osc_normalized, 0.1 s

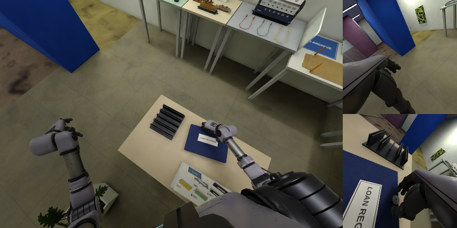R 317 -367 843, 0 -2 -100, 90 44 -1, 38, tips 15 20 124, 23 73 125, 5 73 126, -11 40 66, -27 38 59. L 575 431 1112, 14 -6 -99, -92 -39 -11, 96, tips 15 12 123, 26 -105 124, 5 -106 125, -16 -106 122, -40 -102 103. Base. Camera 212 -21 1766, 34 -14 -93, -37 -93 0

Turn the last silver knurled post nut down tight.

[0.002, 0.001, 0.001, -0.005, 0.000, 0.308, 0.21, 0.000, 0.000, 0.000, 0.000, 0.000, 0.000, 0.000, 0.000, 0.000, 0.000, 0.000, 0.000, 0.000, 0.000, 0.000, 0.000, 0.000, 0.000, 0.000, 0.000, 0.000, -1.00, 0.000, 0.000, 0.000, 0.000, 0.000, 0.000, 0.000, 0.000, 0.000, 0.000, 0.000, 0.000, 0.000, 0.000, 0.000, 0.000, 0.000, 0.000]
